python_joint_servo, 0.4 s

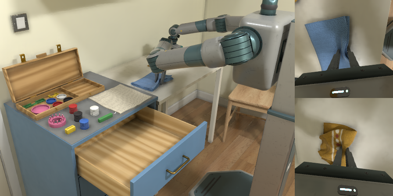R joints 78 33 -95 48 -94 63 -73, 820 -391 787, 21 0 -98, -98 1 -21, 14. L joints 67 -3 -80 65 57 -86 -22, 679 -107 779, 16 0 -99, -99 -5 -16, 30. Torso joints 694. Base. Camera -330 1280 1548, 55 -69 -46, -78 -63 1
right.servo_j([1.365, 0.575, -1.652, 0.835, -1.635, 1.103, -1.272])
right.gripper.move(0.014)
left.servo_j([1.178, -0.045, -1.393, 1.128, 0.989, -1.499, -0.378])
left.gripper.move(0.030)
torso.move(0.694)
base.move(0.000, 0.000, 0.000)

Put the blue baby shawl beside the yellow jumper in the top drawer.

right.servo_j([1.362, 0.570, -1.651, 0.825, -1.632, 1.103, -1.278])
right.gripper.move(0.007)
left.servo_j([1.180, -0.053, -1.391, 1.097, 0.990, -1.489, -0.397])
left.gripper.move(0.022)
